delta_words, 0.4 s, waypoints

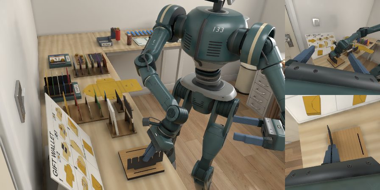R 45 693 676, -49 86 -16, -33 0 94, 1. L 304 458 580, -95 7 32, 33 19 93, 110. Base. Camera 773, 2 53 85, 100 -5 0

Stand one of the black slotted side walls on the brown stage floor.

R down 7 near 4 tipaway 0 close 1 L right 0 B500500500
